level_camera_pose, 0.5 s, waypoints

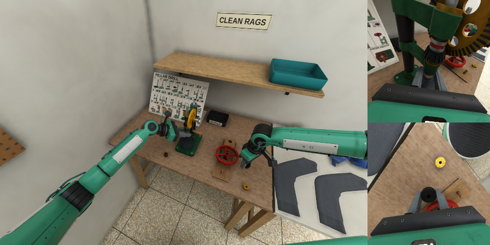R 305 616 376, 0 100 0, -87 0 -50, 37. L 19 559 534, 87 41 26, 29 0 -96, 27. Head -5 42. Camera 692, 0 67 74, 100 0 0
R576654344500600500413500450037 L505640383587541526529500404027 E500500

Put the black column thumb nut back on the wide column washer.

R561632359500600500414500450000 L505640383587542526529499404000
